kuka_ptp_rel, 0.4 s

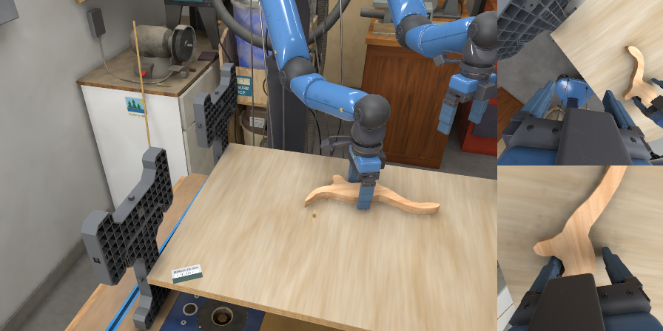R joints 3 28 75 0 -103 -68, 601 -239 1021, 0 0 -100, 91 -41 0, 82. L joints -20 47 68 0 -115 20, 638 15 1165, 0 0 -100, 0 -100 0, 94. Torso joints 845. Camera 1202 -828 1677, -73 36 -58, 45 89 -2

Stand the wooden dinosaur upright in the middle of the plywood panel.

R: PTP_REL {A1 -0.06, A2 -0.16, A3 0.18, A4 -0.10, A5 0.19, A6 -0.02}
R: GRIP(42.1)
